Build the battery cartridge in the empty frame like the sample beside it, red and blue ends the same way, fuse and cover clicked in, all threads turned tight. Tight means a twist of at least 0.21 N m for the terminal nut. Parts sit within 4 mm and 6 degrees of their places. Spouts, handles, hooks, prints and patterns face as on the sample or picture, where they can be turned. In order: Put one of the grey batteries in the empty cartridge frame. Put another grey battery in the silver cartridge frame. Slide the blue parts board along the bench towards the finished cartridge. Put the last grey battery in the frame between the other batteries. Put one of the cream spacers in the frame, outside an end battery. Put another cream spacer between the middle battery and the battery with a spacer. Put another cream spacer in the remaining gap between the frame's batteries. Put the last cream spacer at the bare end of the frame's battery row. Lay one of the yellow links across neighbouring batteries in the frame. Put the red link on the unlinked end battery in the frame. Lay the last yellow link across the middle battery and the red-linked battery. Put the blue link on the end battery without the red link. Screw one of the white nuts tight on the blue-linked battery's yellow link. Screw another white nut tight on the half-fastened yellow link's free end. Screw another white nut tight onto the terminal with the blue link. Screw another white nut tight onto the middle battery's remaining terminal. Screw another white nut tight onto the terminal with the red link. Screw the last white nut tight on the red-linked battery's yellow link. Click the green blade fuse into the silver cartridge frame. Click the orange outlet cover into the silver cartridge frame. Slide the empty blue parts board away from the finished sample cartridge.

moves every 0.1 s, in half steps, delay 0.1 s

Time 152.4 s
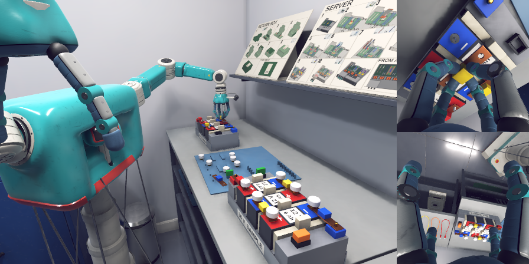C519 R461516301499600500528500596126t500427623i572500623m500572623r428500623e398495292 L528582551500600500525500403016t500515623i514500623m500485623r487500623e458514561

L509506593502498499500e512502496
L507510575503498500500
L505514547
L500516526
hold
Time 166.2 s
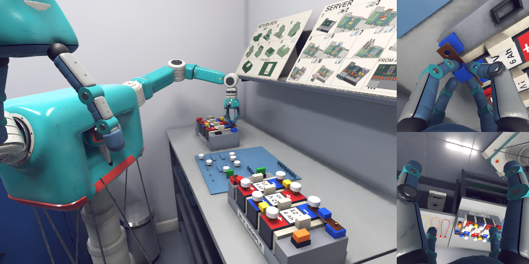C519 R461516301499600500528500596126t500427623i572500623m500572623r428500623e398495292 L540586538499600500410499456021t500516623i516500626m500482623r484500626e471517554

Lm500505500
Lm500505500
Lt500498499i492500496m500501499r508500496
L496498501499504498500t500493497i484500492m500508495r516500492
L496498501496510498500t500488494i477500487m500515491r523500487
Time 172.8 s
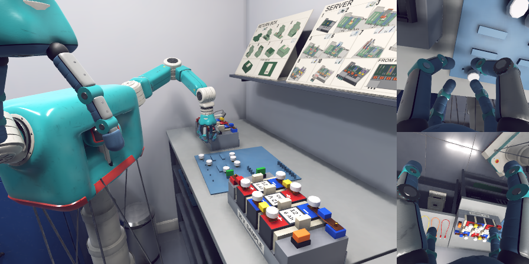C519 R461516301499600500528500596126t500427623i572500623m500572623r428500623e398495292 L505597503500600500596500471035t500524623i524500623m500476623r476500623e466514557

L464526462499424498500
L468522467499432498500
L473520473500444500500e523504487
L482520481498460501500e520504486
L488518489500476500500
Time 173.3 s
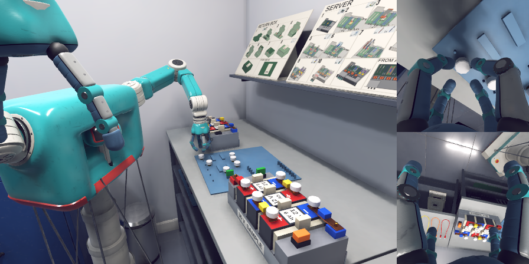C519 R461516301499600500528500596126t500427623i572500623m500572623r428500623e398495292 L497604494500600500595500530035t500524623i524500623m500476623r476500623e472516553

L493512495500488500500
hold
hold
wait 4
L501496502
hold
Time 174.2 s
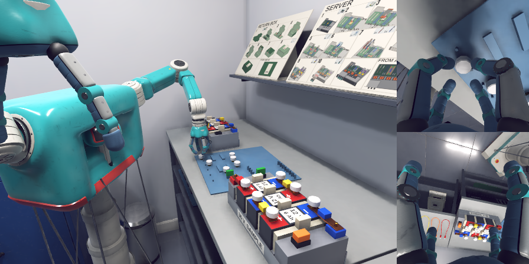C519 R461516301499600500528500596126t500427623i572500623m500572623r428500623e398495292 L496606493500600500593500538035t500524623i524500623m500476623r476500623e474517552

hold
hold
L499510498
L499520498
L499524498
L500520500
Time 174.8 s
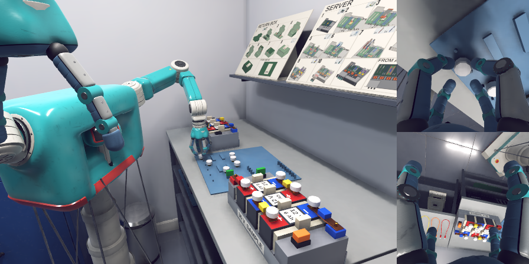C519 R461516301499600500528500596126t500427623i572500623m500572623r428500623e398495292 L496609493500600500593500538035t500524623i524500623m500476623r476500623e475518552

L498510501
hold
hold
Lt500497500i496500500m500505500r504500500
Lt500496500i495500500m500506500r505500500
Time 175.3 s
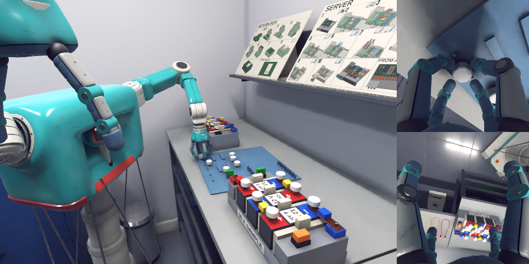C519 R461516301499600500528500596126t500427623i572500623m500572623r428500623e398495292 L496612493500600500593500538034t500524623i524500623m500476623r476500623e476520551

Lt500496500
Lt500496500i495500500m500506499r505500500
Lt500496500i495500500m500506499r505500500
Lt500496500i495500500m500506500r505500500
Lt500499500i498500499m500502499r502500499
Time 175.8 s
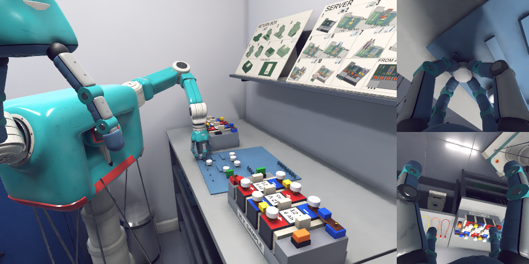C519 R461516301499600500528500596126t500427623i572500623m500572623r428500623e398495292 L496611493500600500593500538022t500518623i518500624m500483624r482500624e476520551

Lt500494497i490500495m500510495r510500495
Lt500488493i481500489m500518489r518500490
Lt500484491i477500486m500523486r522500487
L498496501t500485492i478500487m500522487
L500484503
L502468509i479500488
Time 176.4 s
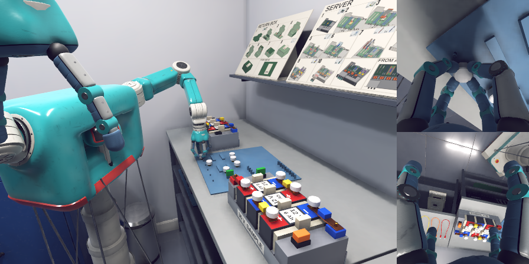C519 R461516301499600500528500596126t500427623i572500623m500572623r428500623e398495292 L496611493500600500593500538020t500517622i516500622m500484623r483500622e476520551

L507452528500498500500
L511440548500496500500
L516434567500494500500
L519434577500494500500
L522438580500494500500
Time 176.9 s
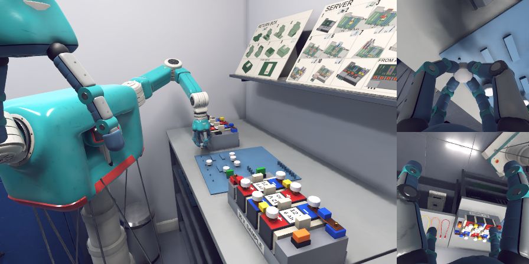C519 R461516301499600500528500596126t500427623i572500623m500572623r428500623e398495292 L499599503500600500592500540020t500517622i517500622m500484623r483500622e464515558

L521442583501492502500
L524448589503492500500
L523456592502492499500
L521466589500494500500
L519476580500494500500
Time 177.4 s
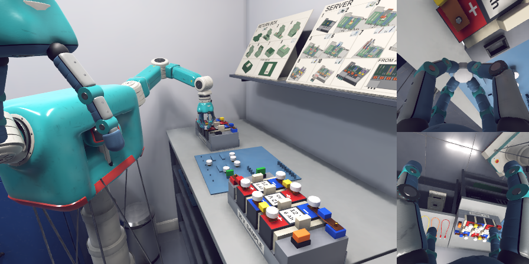C519 R461516301499600500528500596126t500427623i572500623m500572623r428500623e398495292 L505585525500600500589500546020t500517622i516500622m500484623r483500622e448513564

L516492557
L509506536500496500500
L504508517
hold
L499498498502500499500
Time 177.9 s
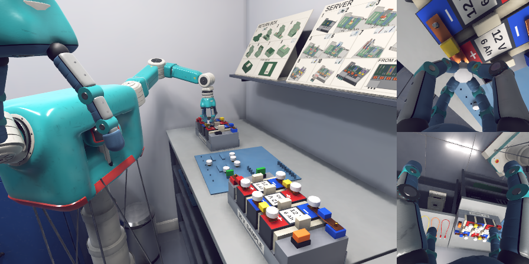C519 R461516301499600500528500596126t500427623i572500623m500572623r428500623e398495292 L509584539500600499587501549020t500517622i516500622m500484623r483500622e444513565

hold
hold
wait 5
L497498500
L497500500
L497502500
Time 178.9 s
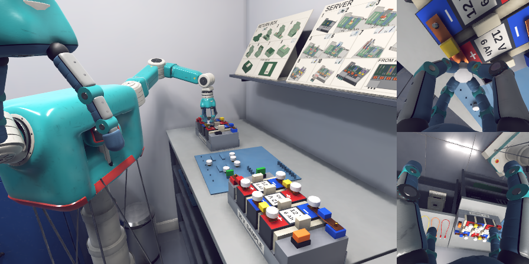C519 R461516301499600500528500596126t500427623i572500623m500572623r428500623e398495292 L509584539500600500587500549020t500517622i516500622m500484623r483500622e444513565

L497504500
L497504500
L500506500
L500508500
L498510501
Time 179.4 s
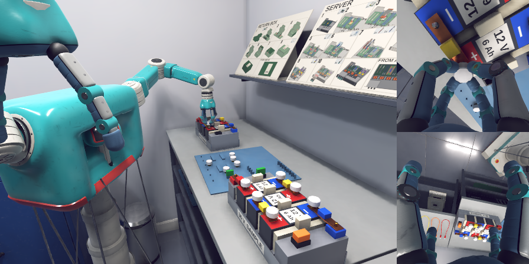C519 R461516301499600500528500596126t500427623i572500623m500572623r428500623e398495292 L509585539500600500587500549020t500517622i516500622m500484623r483500622e445513565

L498506501
L498498501
hold
hold
hold
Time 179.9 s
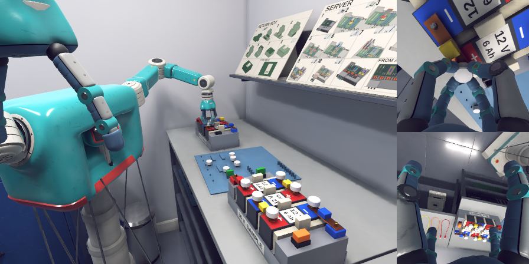C519 R461516301499600500528500596126t500427623i572500623m500572623r428500623e398495292 L509586539500600500587500549019t500517622i517500622m500484622r483500622e445513565

hold
hold
L499498498500544500500
L500498500501586502500
L500498500501604502500
L500498500498606501500
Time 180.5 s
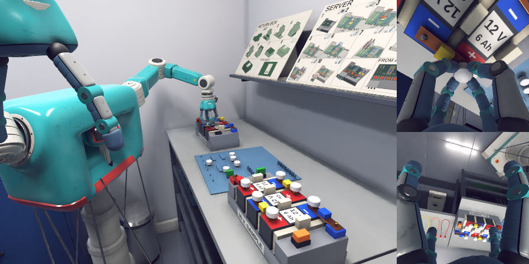C519 R461516302499600500528500596126t500427623i572500623m500572623r428500623e398495292 L509586539500600501599500512019t500517622i517500622m500484623r484500622e445513565

L500498500498606501500
L499498498500606500500
L499498498500606500500
L500498497500606500500
L500498497500606500500
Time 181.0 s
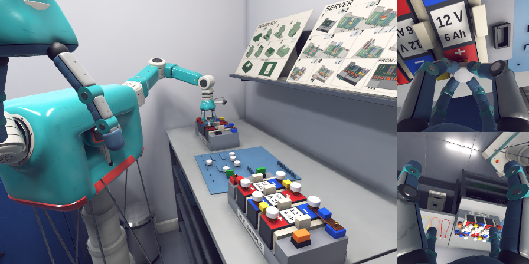C519 R461516302499600500528500596126t500427623i572500623m500572623r428500623e398495292 L509586539500600500566500425019t500517622i517500622m500484623r484500622e445513565

L500498497500608500500
L500498497501606502500
L499498496501606502500
L497498497500606500500
L497498497498606501500
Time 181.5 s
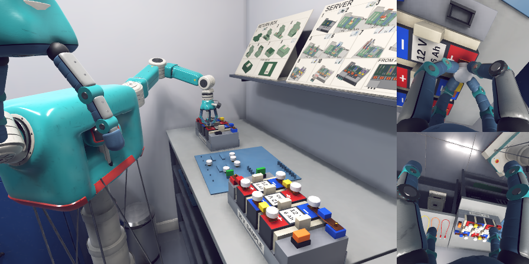C519 R461516302499600500528500596126t500427623i572500623m500572623r428500623e398495292 L509586539500600501474501403019t500517622i517500622m500484623r484500622e445513565

L497498497498606501500
L497498497500608500500
L497498497500608500500
L497498497501606502500
L497498497501606502500e503508503
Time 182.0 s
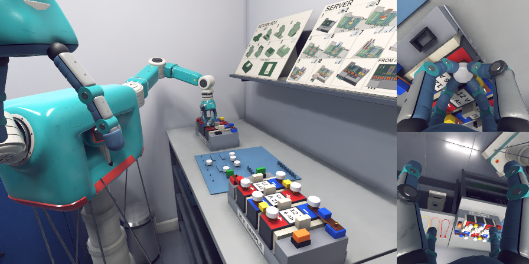C519 R461516302499600500528500596126t500427623i572500623m500572623r428500623e398495292 L509586539500600500406500467019t500517622i516500622m500484623r483500622e445513565

L496498498501600502500
L496498498500568500500
hold
hold
hold
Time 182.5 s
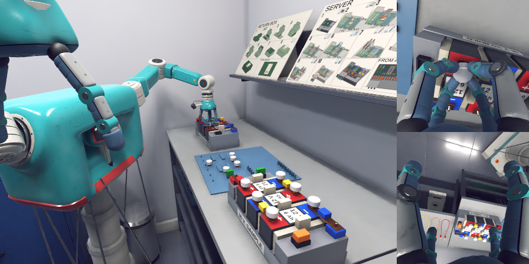C519 R461516302499600500528500596126t500427623i572500623m500572623r428500623e398495292 L509586539500600500403500523020t500517622i517500623m500484623r483500623e445513565

Lt500492496i489500495m500512494r511500495
Lt500501500i499500500m500501500r501500500
Lt500502500i501500500m500499500r499500500
L496498498498490501500t500503500i503500500m500498500r498500500
L496500498498450501500t500503500i504500500m500497500r497500500
L497500500500408500500i503500500r498500499
L498500501502386499500t500501500m500498499
L498500501500380500500
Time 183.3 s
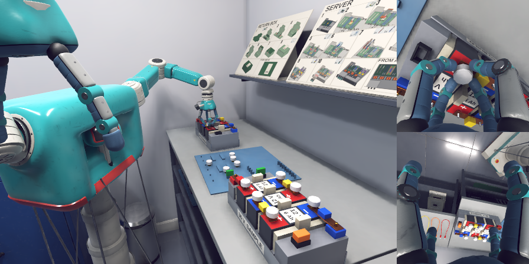C519 R461516301499600500528500596126t500427623i572500623m500572623r428500623e398495292 L509587538500600500402500479028t500521623i520500623m500479623r479500623e445513565

L500500500499380498500
L500498500499380498500
L498498501500380500500
L498498501500380500500m500501500
L500498500502380499500i501500500m500499500
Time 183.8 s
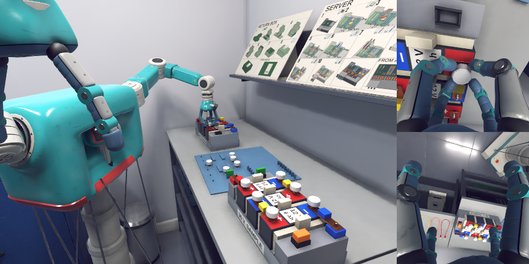C519 R461516301499600500528500596126t500427623i572500623m500572623r428500623e398495292 L509587539499600500475500403029t500521622i521500623m500479622r479500622e445513565

L500498500500380497500t500501500i502500500r499500500
L498498501499380498500m500498501r499500501
L498496501500380500500t500502501r498500501
L498498501500380500500
L499498498500380500500
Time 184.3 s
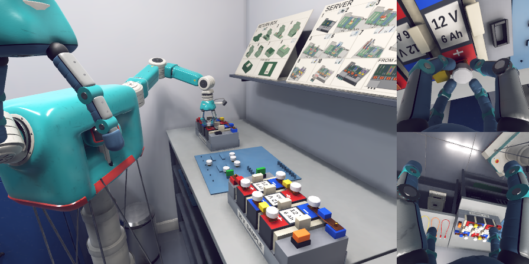C519 R461516301499600500528500596126t500427623i572500623m500572623r428500623e398495292 L509587539499600500575501434032t500523623i523500623m500477623r477500623e445513565

L499498498499380498500
L498498501500380497500
L498498501500380500500e500506503
L500496500500380500500
L500496500500380500500
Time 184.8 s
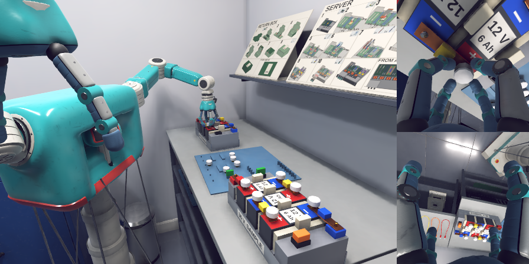C519 R461516301499600500528500596126t500427623i572500623m500572623r428500623e398495292 L509587538500600500593500537033t500523623i522500623m500477623r477500623e445513565

L498500501500380500500
L498498501499380498500
L499498498500380497500
L499498498500380500500
L500498500500380500500
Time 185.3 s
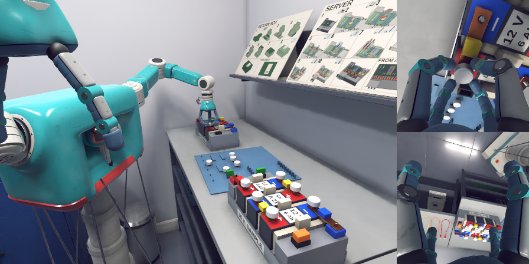C519 R461516301499600500528500596126t500427623i572500623m500572623r428500623e398495292 L509587538500600500509500600033t500523623i522500623m500477623r477500623e445513565

L498498501500380500500
L498498501500388500500
L498498501500428500500t500501500
L498498501500472500500
hold
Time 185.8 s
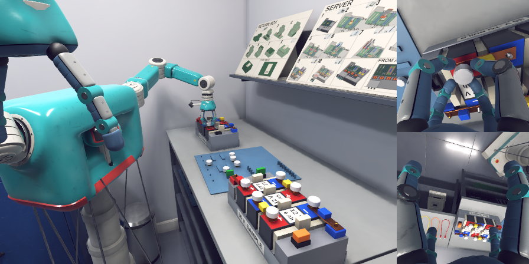C519 R461516301499600500528500596126t500427623i572500623m500572623r428500623e398495292 L509587539499600500430499571033t500523623i522500623m500477623r477500623e445513565

hold
Lt500496500i497500500m500504500r504500500
Lt500495500i496500500m500505500r505500500
Lt500495500m500505500r505500500
Lt500495500i496500500m500506500r505500500
Lt500499500i496500501m500506500r500500499
